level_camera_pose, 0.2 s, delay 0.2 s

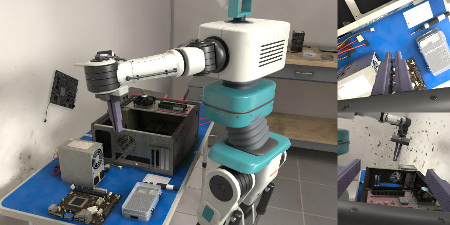R 120 385 1605, -49 0 -87, -87 0 49, 128. L -184 519 1122, 12 99 -2, 81 -11 -57, 6. Base. Camera 739, 0 38 93, 100 -1 0
R530596651451500413413500549128 L454630531512599498581489443006 B500500500

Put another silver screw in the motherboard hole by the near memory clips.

L449639504512599497581489443005
